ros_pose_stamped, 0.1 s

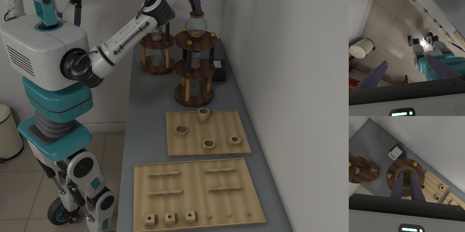R 624 -248 461, 35 -8 -93, -25 -97 -1, 20. L 283 250 344, -26 0 -97, 0 -100 0, 128. Base. Camera -468 -1098 984, 58 52 -63, 67 -74 0
right_pose: {position: {x: 0.6240, y: -0.2478, z: 0.4611}, orientation: {x: 0.975, y: -0.126, z: 0.183, w: 0.019}}
right_gripper: {position: 0.0203}
left_pose: {position: {x: 0.2828, y: 0.2501, z: 0.3442}, orientation: {x: 0.991, y: 0.002, z: -0.131, w: 0.001}}
left_gripper: {position: 0.1280}
base: {forward: 0.0000, left: 0.0000, turn_left: 0.000}

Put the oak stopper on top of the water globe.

right_pose: {position: {x: 0.6249, y: -0.2485, z: 0.4561}, orientation: {x: 0.977, y: -0.125, z: 0.173, w: 0.021}}
right_gripper: {position: 0.0134}
left_pose: {position: {x: 0.2840, y: 0.2496, z: 0.3443}, orientation: {x: 0.991, y: 0.002, z: -0.132, w: 0.001}}
